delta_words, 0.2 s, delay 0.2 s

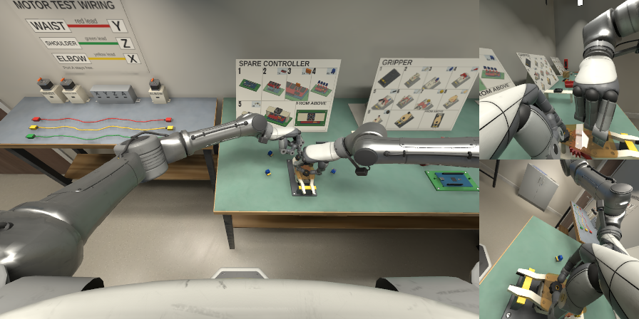R 241 612 372, -4 100 1, -97 -4 26, 8, tips 17 33 122, 18 66 122, 7 47 69, -11 45 62. L 224 600 443, 51 77 -39, -82 31 -48, 0, tips 23 -48 87, 18 -54 135, 7 -47 80, -11 -43 71. Base. Head 0 55. Camera 1530, 0 82 57, 100 0 0

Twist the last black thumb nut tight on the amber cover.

R right 2 down 3 away 1 ccw 8 open 6t499495500i499505500m500500500r500500500 L down 7 away 1 tipleft 1t500501500i497488502m500500500r500500500 B500500500 E501500
